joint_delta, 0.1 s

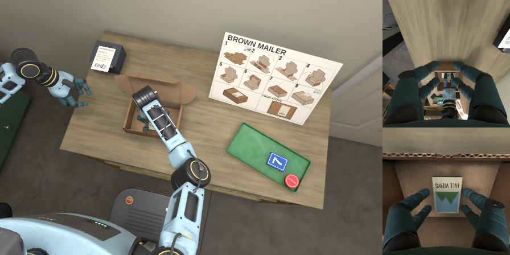R joints 50 5 -62 61 45 -88 -47, 515 -27 854, 0 0 -100, -6 100 0, 60, tips 19 -37 130, 19 38 131, -19 38 131, -19 -38 131. L joints 55 53 -53 100 85 -89 -138, 488 211 1016, 1 -31 -95, 100 4 0, 25, tips 19 20 131, 19 -21 131, -19 -21 131, -19 21 131. Torso joints 783. Base. Camera 238 -248 1840, 27 6 -96, 22 -97 0

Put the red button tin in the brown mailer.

R525521517570521433529499t500500500i500499500m500499500r500500500 L500500500500500500500499t500500500i500499500m500499500r500500500 B500500500
